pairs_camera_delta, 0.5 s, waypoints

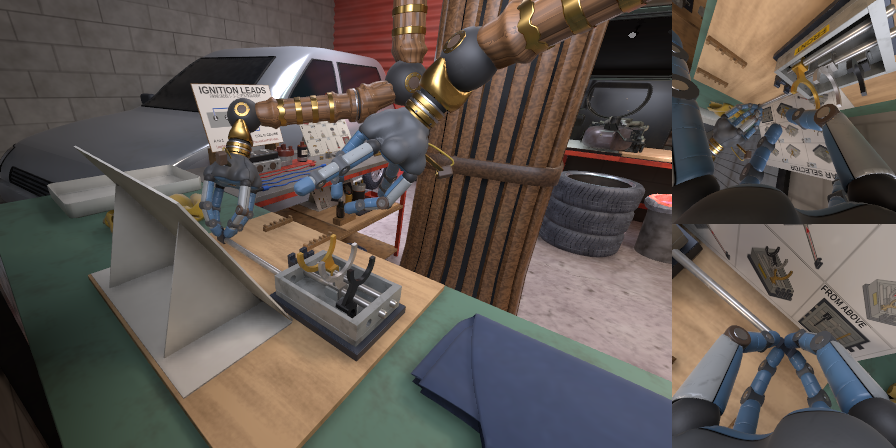R -264 14 721, -15 99 -9, -75 -5 66, 25, tips 0 -21 178, 14 0 178, 0 24 178, -14 0 177. L 18 -48 557, -62 67 42, 60 74 -31, 16, tips 0 18 179, 146 0 158, 0 -18 179, -146 0 157. Base. Camera 395, 3 -91 -42

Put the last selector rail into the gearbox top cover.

R: position x=+18 y=+6 z=-13 rotation rx=-0.9 ry=+0.4 rz=-1.0 grip=-15 thumb thumb_x=+1 thumb_y=+25 thumb_z=-17 index index_x=-27 index_y=+2 index_z=-18 middle middle_x=+0 middle_y=-37 middle_z=-26 ring ring_x=+22 ring_y=-4 ring_z=-13 | L: position x=+0 y=+0 z=+0 grip=+1 thumb thumb_x=+0 thumb_y=-1 thumb_z=-1 index index_x=+0 index_y=+0 index_z=+0 middle middle_x=+0 middle_y=+0 middle_z=+0 ring ring_x=+0 ring_y=+0 ring_z=+0 | base forward=+0 left=+0 turn_left=+0.0
